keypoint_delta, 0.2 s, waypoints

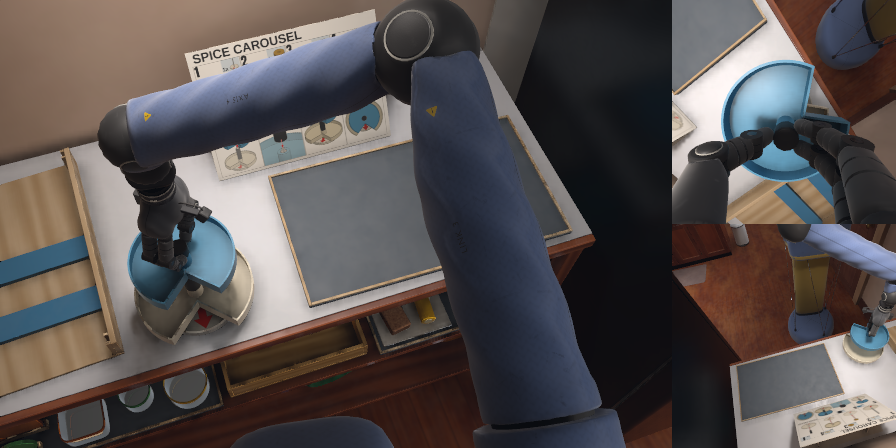R -290 1117 618, -1 100 -1, -35 -1 -94, 25, tips 0 -25 176, 15 22 178, -15 24 178. Base. Camera 1339, 0 86 51, 100 0 0

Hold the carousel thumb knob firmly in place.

R501500500509500468490500531t500510497i500491498m500491497 B500500500
